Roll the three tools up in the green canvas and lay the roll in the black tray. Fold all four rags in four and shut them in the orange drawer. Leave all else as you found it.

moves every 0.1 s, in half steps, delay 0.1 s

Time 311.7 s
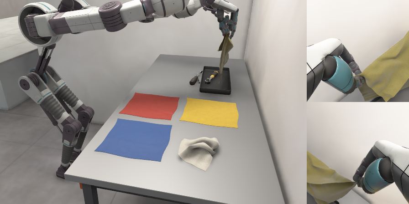C526 R596560579514599499599486493000t512556649i526561653m509556579e454542567 L617582643513599495409514540000t523451652i526432653m509444578e489555710

hold
hold
L498496500
R498496500 L498496500
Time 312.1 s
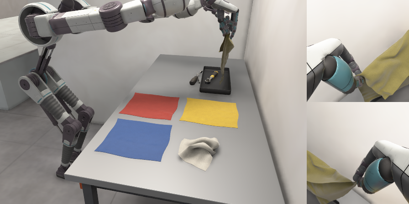C526 R597561579514599499599486493000t512556649i526561653m509556579e454542567 L617582642513599495409514540000t523451652i526432653m509444578e489555710

hold
hold
hold
hold
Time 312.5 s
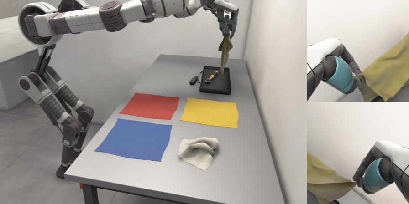C526 R596560579514599499599486493000t512556649i526561653m509556579e454542567 L617582642513599495409514540000t523451652i526432653m509444578e489555710

hold
hold
hold
hold
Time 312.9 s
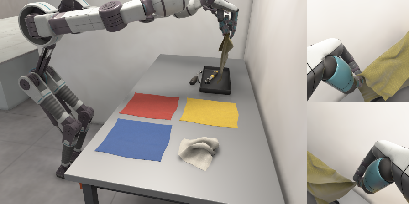C526 R596560579514599499599486493000t512556649i526561653m509556579e454542567 L617582642513599495409514540000t523451652i526432653m509444578e489555710

R485496505 L485496505
R469492510 L469494510500500502500
R461490511500500502500 L460492517501500504500
R462490513e480500459 L460492515
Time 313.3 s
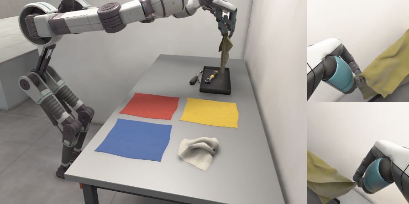C526 R594559580514599499599486493000t512556649i526561653m509556579e452543562 L614581643513599495409514540000t523451652i526432653m509444578e489556715

R464492513e483496462 L462496515501500504500
R465494510500500502500 L464500515501500506500
R466494512 L466498512e497500539
R465498510501500504500t513525489 L466496512501502504500e495498540
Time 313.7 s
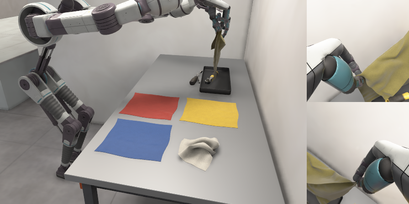C526 R586557582514599499599486493000t512556649i526561653m509556579e448543554 L606580646511599496409511540000t523451652i526432653m509444578e489558725

R465496510 L464496515501500504500
R464496513 L464496515501500506500
R466498512 L466500512
R468498512 L468498512503500504500
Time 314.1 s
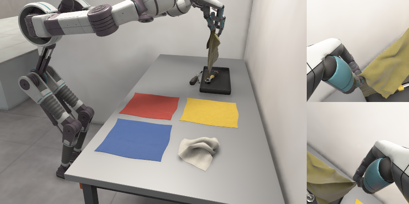C526 R579557585513599499599487493000t512556649i527561653m509556579e445544548 L599579649508600496409509540000t523451652i526432653m509444578e487559734

R467498510501500504500 L468500512503500504500
R467498510 L468498512501502506500
R468498512 L468498512
R468500512e484498479 L468500512501500504500
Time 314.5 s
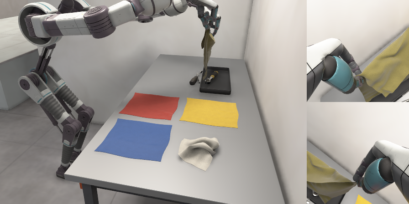C526 R572556587512599499599488493000t512556649i527561653m509556579e442545543 L592579651506600498409507540000t523451652i526432653m509444578e486560740

R468500512 L468502514503500504500
R469498510500500502500 L468500512503500506500
R469504508 L470504512503500508500
R471504509 L472504511503500508500
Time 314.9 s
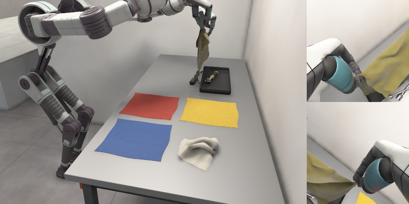C526 R565556590511599499599489493000t512556649i527561653m509556579e439545538 L585579654504600499409504541000t523451652i526432653m509444578e485560746

R470510512 L474508511504500509500
R470512512 L474512513504500509500e498496513
R472516511e487504482 L474516511504500511500e496496513
R472520511 L474518513504500509500
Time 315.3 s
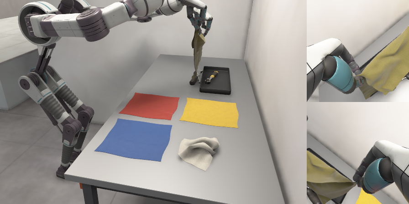C526 R559558592511599499599489493000t512556649i527561653m509556579e436547535 L579581656498600501409498540000t523451652i526432653m509444578e484560749

R471518509 L474520511504500509500
R471526509 L474526511504500509500
R473526509 L474528511504500509500
R473528509 L476528511504500511500
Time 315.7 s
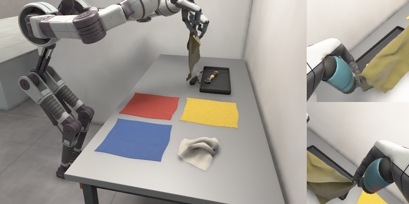C526 R553562594511599499599489493000t512556649i527561653m509556579e433549531 L573585659492600504409491540000t523451652i526432653m509444578e483561751

R471528509 L474528511504500511500
R470528512 L474526511504500509500
R469526510500500502500 L474526511506500509500
R469526510 L473524509506500509500
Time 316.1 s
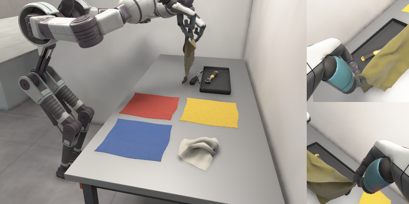C526 R547568596511599499599489493000t512556649i527561653m509556579e430552527 L567591661485599506410484540000t523451652i526432653m509444578e482564754

R469524510e485506484 L473524509504500511500
R469526510 L474524511504500513500
R467524510500500500500 L474524511506500513500e499498504
R467526510 L473522509506500513500
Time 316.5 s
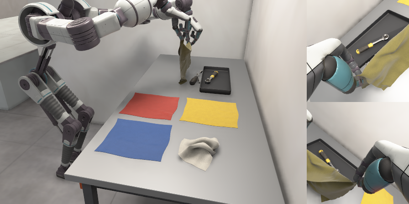C526 R540573598511599499599489493000t512556649i527561653m509556579e427555524 L561596663478597510411476539000t523451652i526432653m509444578e481566755

R465526508 L471522509506500513500
R465526508500500500500 L473524509506500513500
R467528510 L473526509504500513500
R468528512 L473526509505500515500
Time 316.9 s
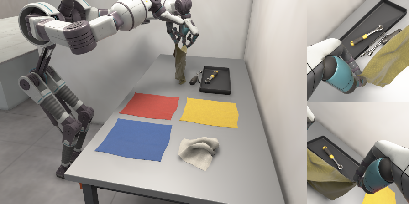C526 R533579600512599499599488493000t512556649i527561653m509556579e424558521 L555601666469594514414466538000t523451652i526432653m509444578e481566756

R465530510500500500500 L474526511506500513500
R465530510e481510483 L471526509506502513500
R465530510e483508487 L471526507506500513500
R465528510500500500500e483512487 L471526507506500513500
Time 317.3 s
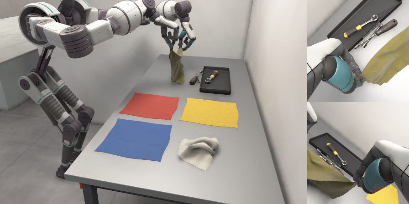C526 R526585602512599499599488493000t512556649i527561653m509556579e420561518 L549606668461590517417457537000t523451652i526432653m509444578e481568757

R463530511e483516487 L473528509506500513500
R463534511500500500500e483516487 L471530509507500515500
R466532512 L473528509504500513500
R463532511500500500500 L471528509504500513500
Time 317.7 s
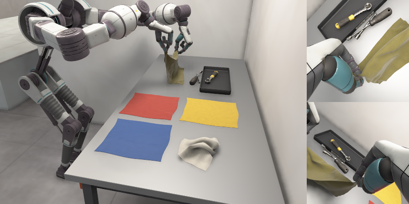C526 R519591604513599499599487493000t512556649i527561653m509556579e417564516 L542612670452585521422448534000t523451652i526432653m509444578e480570757

R463534511 L471530509506500513500
R465532510 L473526507506500513500
R477520506500500500500 L482516503
L494506501
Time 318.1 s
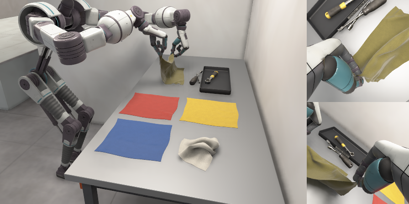C526 R512598607514599499599486493000t512556649i527561653m509556579e414567514 L536617672445580524427440532000t523451652i526432653m509444578e480573758

R500500500
hold
hold
hold
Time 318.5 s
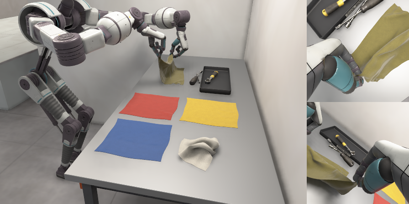C526 R511599607514599499599486493000t512556649i527561653m509556579e414568513 L535618672444579525428439532000t523451652i526432653m509444578e480573758

R502500498
R502502498 L502502500
hold
hold
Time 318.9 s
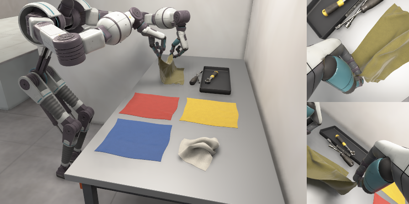C526 R511599607514599499599486493000t512556649i527561653m509556579e414568513 L535618672444579525428439532000t523451652i526432653m509444578e480573758

hold
hold
hold
hold
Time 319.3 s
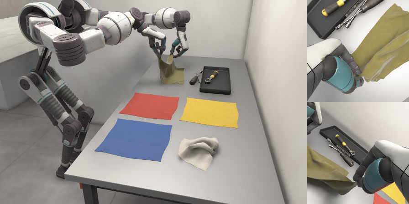C526 R511599607514599499599486493000t512556649i527561653m509556579e414568513 L535618672444579525428439532000t523451652i526432653m509444578e480574758

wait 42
R500506502 L504504501500500498500
R501512504 L510508500497500494500
R501516506 L514510499496500491500
R501514506 L514510499496500491500
R501514504 L512510500496500491500
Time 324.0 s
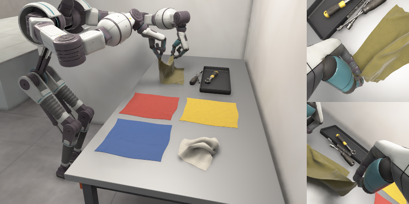C526 R511601607513599499599487493000t512556649i527561653m509556579e414569514 L537620672447581524426442533000t523451652i526432653m509444578e479574758

R501514504e500500498 L512510500494500491500
R501516504 L514512499494500491500
R501516506 L516514499496500491500e496502509
R503518506 L516514499496500489500e494500513
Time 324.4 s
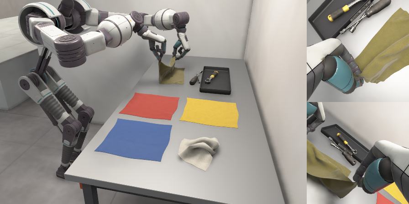C526 R511604608514599499599486493000t512556649i527561653m509556579e414570514 L540622672452585521422448535000t523451652i526432653m509444578e478576760

R503518506 L516514499494500487500
R501520506 L518518499493500485500
R501518506 L520518498491500483500
R501522506 L520520498491500483500
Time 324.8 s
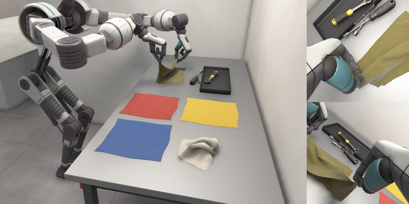C526 R512608609514599499599486493000t512556649i527561653m509556579e415572515 L544625671460590518418456536000t523451652i526432653m509444578e477577763

R501522506 L522520500493500485500
R501522506 L522522498493500485500
R501522504 L522522498493500485500
R501522504 L518520499493500483500
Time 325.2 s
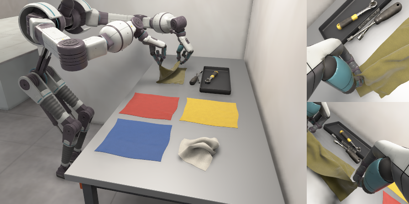C526 R512612611514599499599486493000t512556649i527561653m509556579e416575515 L549630671470595513414467538000t523451652i526432653m509444578e475580765

R501518504 L516518499493500483500
R501516504 L514516501493500485500
R501514504e500500500 L512512500491500485500
R500510502 L508510501491500485500
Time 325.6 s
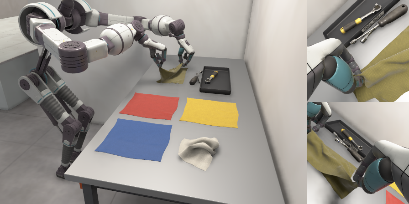C526 R512616611514599499599486493000t512556649i527561653m509556579e416577516 L553634670481598509411479540000t523451652i526432653m509444578e473583769

R500504502 L505508503493500485500t501483494i501516494
L501504504496500489500t501485495i501514495
R500502500 L498500502497500492500t501486495i502513495
Lt501491497i501508497m500500502
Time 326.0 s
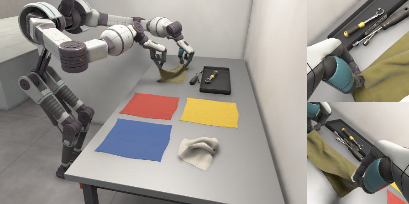C526 R512618612514599499599486493000t512556649i527561653m509556579e416577516 L555635670490599504409489541000t522451652i525432653m509444578e470585773

L498500500497500496500t500500499i500501500m500502508
L500498502497500496500t500509501i499492501m500503510
L499498504499500496500t500507502i499494502m500501510
L498496502499500496500t500509501i499491501
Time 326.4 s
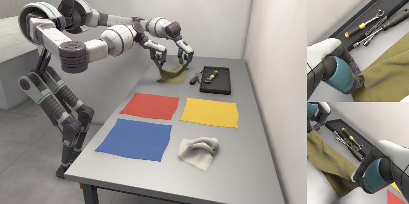C526 R512618612514599499599486493000t512556649i527561653m509556579e416577516 L555635671493600503409493541000t522453652i525430654m509446586e469585774

L498498500497500496500t500504501i500497501
L498496500497500496500t500505500i499495500m499499502
L498496502t500501500i500499500
L496494503500500498500t500503500i499496500
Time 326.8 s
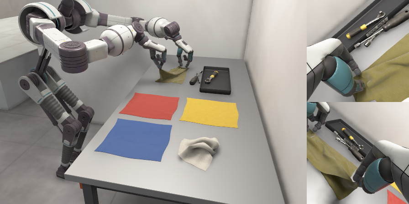C526 R512618612514599499599486493000t512556649i527561653m509556579e416577516 L555635671496600502409496541007t521462653i524422655m509446592e468585776

L497490505500500498500t500501500i500499500
L495484505500500498500t500504500i499496500e496488511
L491480506500500498500t500501500i500499500e494486513
L489474506498500498500t500504500i499496500e493488516
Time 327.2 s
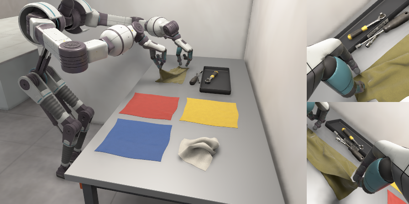C526 R512618612514599499599486493000t512556649i527561653m509556579e416577516 L554633672497600501409497541011t521464653i523420655m508445593e467584777

L487470506498500498500t500501500i500499500e493488516
L485466509t500504500i499496500
L483462509500500498500t500501500i500499500
L483460509t500503500i499497500
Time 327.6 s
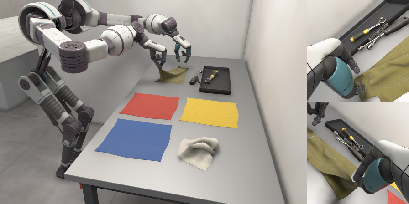C526 R512618612514599499599486493000t512556649i527561653m509556579e416577516 L551626673499600500409499541015t521467653i523417655m508445593e466582780

L483462507
L489476506500500500500
hold
hold
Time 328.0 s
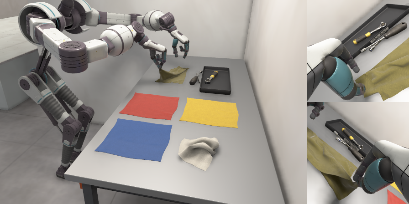C526 R512618612514599499599486493000t512556649i527561653m509556579e416577516 L548619675500600500409500541019t521470653i522415655m508445593e465579783

hold
hold
hold
hold
hold
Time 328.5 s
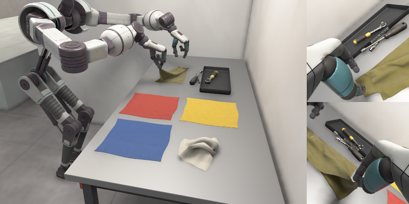C526 R512618612514599499599486493000t512556649i527561653m509556579e416577516 L548619675500600500409500541019t521470653i522414655m508445593e465579783

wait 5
L495500497500512500500
L491500494500524500500
L489502494500530500500
L487502494500530500500
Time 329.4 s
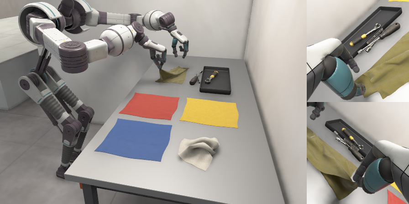C526 R512618612514599499599486493000t512556649i527561653m509556579e416577516 L547619674500600500414500550020t521470653i522414655m508445593e464579784

L487504494498530500500
L489504494498530500500e495496507
L489506494500530500500
L491504494500530500500
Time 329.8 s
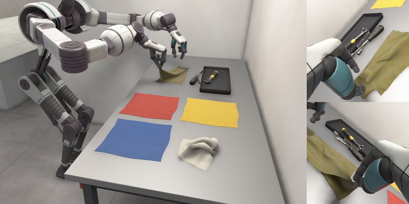C526 R512618612514599499599486493000t512556649i527561653m509556579e416577516 L545620673500600500427500568020t521470653i522414655m508445593e463579785

R500500500 L489506494500530500500
L491506494498530500500
L489508494498530500500
L489510496500528502500
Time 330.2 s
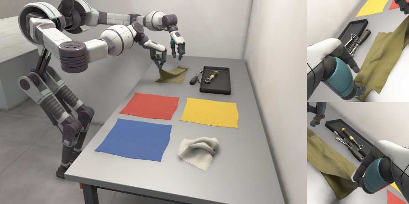C526 R512618612514599499599486493000t512556649i527561653m509556579e416577516 L542621671501600500443501582020t521470653i522414655m508445593e463580785

L489510494500528502500
L491508494500530500500
L491508494500530500500
L491508496500530500500e508502488
